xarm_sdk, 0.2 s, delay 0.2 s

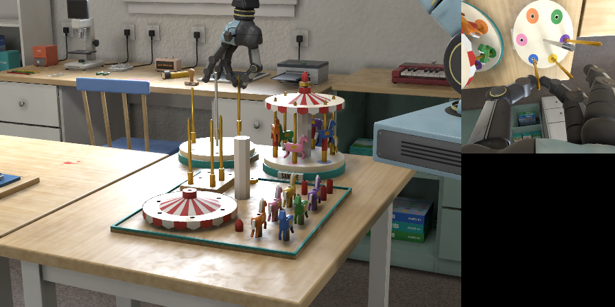R 859 -76 226, 9 3 -100, 96 26 10, 2, tips 0 -14 175, 30 95 176, 0 11 177, -30 95 177. Base. Camera -646 1410 575, 70 -67 -26, -70 -72 -1
arm.set_servo_cartesian([859.4, -75.9, 225.8, 174.5, -0.2, 105.0])
arm.set_gripper_position(13)
arm.move_thumb(0.0, -14.2, 175.4)
arm.move_index(30.3, 94.6, 176.5)
arm.move_middle(0.0, 11.4, 177.4)
arm.move_ring(-30.3, 94.5, 176.7)
base.move(0.0, 0.0, 0.0)

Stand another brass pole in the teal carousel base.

arm.set_servo_cartesian([859.3, -77.1, 217.4, 175.1, 0.1, 104.9])
arm.set_gripper_position(0)
arm.move_thumb(0.0, -3.9, 171.4)
arm.move_index(30.3, 94.5, 176.6)
arm.move_middle(0.0, -4.7, 170.3)
arm.move_ring(-30.3, 94.4, 176.8)
base.move(-0.2, 0.0, 0.0)
